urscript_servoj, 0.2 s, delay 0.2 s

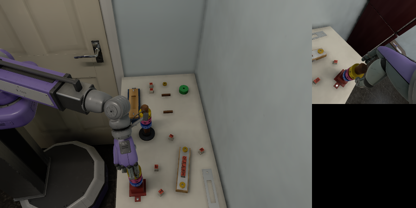R joints 30 92 75 -32 -72 61, 550 -390 210, 0 0 -100, 6 -100 0, 56, tips 15 12 122, 24 82 123, 7 83 123, -8 31 78, -18 32 70. Torso joints 710. Base. Camera 590 -755 982, 8 63 -77, 99 -15 -2
servoj([0.5304, 1.6094, 0.075, -0.5499, -1.2621, 1.0566])
rq_move(102)
set_thumb([0.015, 0.012, 0.122])
set_index([0.024, 0.082, 0.123])
set_middle([0.007, 0.083, 0.123])
set_ring([-0.008, 0.031, 0.078])
set_little([-0.018, 0.032, 0.070])
set_torso([0.710])
set_base([0.000, 0.000, 0.0000])

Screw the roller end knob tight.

servoj([0.5248, 1.6805, 0.087, -0.6012, -1.4131, 1.2803])
rq_move(105)
set_thumb([0.015, 0.013, 0.122])
set_index([0.024, 0.083, 0.123])
set_middle([0.006, 0.083, 0.123])
set_ring([-0.009, 0.031, 0.078])
set_little([-0.018, 0.033, 0.070])
